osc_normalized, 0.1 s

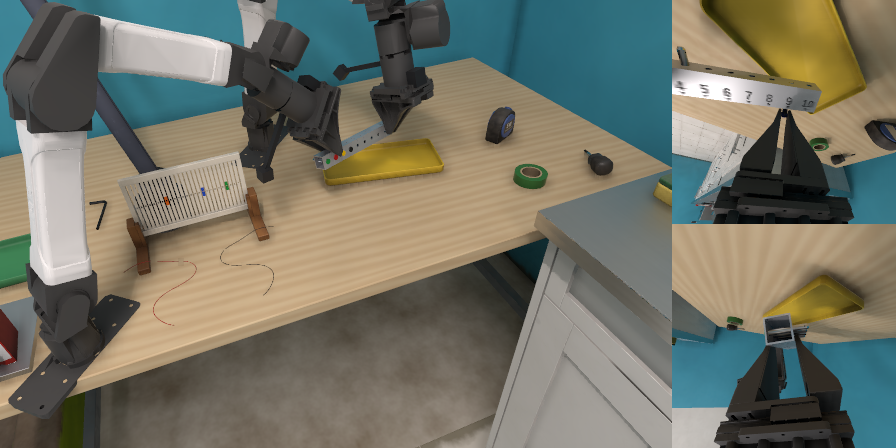R 298 144 908, 46 57 -68, -88 39 -27, 26. L 379 254 909, 22 -10 -97, 43 90 1, 9. Camera 580 -552 1351, -29 72 -63, 94 33 -6

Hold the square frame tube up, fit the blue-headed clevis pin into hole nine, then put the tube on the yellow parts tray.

[-0.011, 0.005, -0.002, 0.001, 0.008, 0.012, 0.57, -0.016, 0.009, -0.004, -0.001, -0.007, 0.005, 1.00]
